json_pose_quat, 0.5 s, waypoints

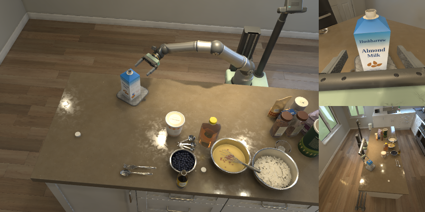R 241 -773 1096, 73 -63 -26, -66 -75 0, 110. Base. Camera 1624 -593 2459, -62 -2 -79, -7 100 3
{"arm": {"position": [0.241, -0.773, 1.096], "rotation": [0.213, 0.742, -0.279, 0.572], "gripper": 0.110}, "base": [0.000, 0.000, 0.000]}

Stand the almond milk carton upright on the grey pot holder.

{"done": true}
